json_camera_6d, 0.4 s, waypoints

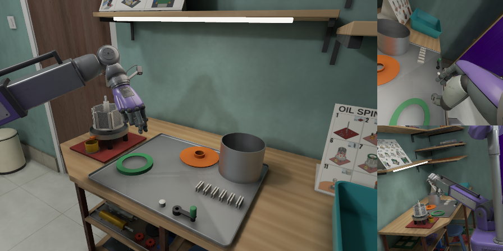R -158 2 733, 7 86 50, 57 38 -73, 31, tips 15 25 122, 24 70 123, 6 71 123, -9 31 78, -18 32 70. Base. Camera 484, 3 -92 -39
{"arm": {"position": [-0.158, 0.002, 0.733], "rotation": [0.819, -0.335, 0.465, 0.569, 0.375, -0.732], "gripper": 0.031, "thumb": [0.015, 0.025, 0.122], "index": [0.024, 0.070, 0.123], "middle": [0.006, 0.071, 0.123], "ring": [-0.009, 0.031, 0.078], "little": [-0.018, 0.032, 0.070]}, "base": [0.000, 0.000, 0.000]}

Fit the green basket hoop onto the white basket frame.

{"arm": {"position": [-0.215, 0.044, 0.790], "rotation": [0.492, -0.383, 0.782, 0.870, 0.184, -0.457], "gripper": 0.031, "thumb": [0.015, 0.024, 0.122], "index": [0.024, 0.070, 0.123], "middle": [0.006, 0.071, 0.123], "ring": [-0.009, 0.031, 0.079], "little": [-0.018, 0.032, 0.071]}, "base": [0.000, 0.000, 0.000]}
